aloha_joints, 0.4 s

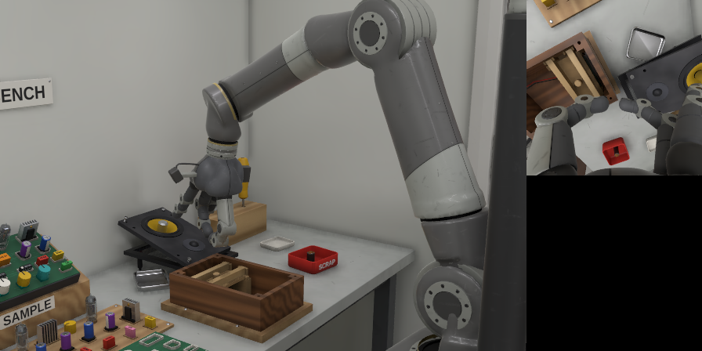R joints -4 16 -8 101 -12 66 -3, 610 -16 910, 14 4 -99, 92 -37 12, 15, tips 0 -21 158, 30 121 161, 0 18 160, -30 118 162. Torso joints 573. Base. Camera -342 869 1341, 66 -72 -23, -74 -68 1
[-0.063, 0.271, -0.135, 1.758, -0.213, 1.144, -0.054, 0.10, 0.000, -0.021, 0.158, 0.030, 0.121, 0.161, 0.000, 0.018, 0.160, -0.030, 0.118, 0.162, 0.573, 0.000, 0.000, 0.000]

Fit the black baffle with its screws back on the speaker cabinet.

[-0.074, 0.433, -0.214, 1.490, -0.155, 1.253, 0.323, 0.10, 0.000, -0.020, 0.158, 0.030, 0.125, 0.157, 0.000, 0.017, 0.159, -0.030, 0.126, 0.155, 0.573, 0.000, 0.000, 0.000]
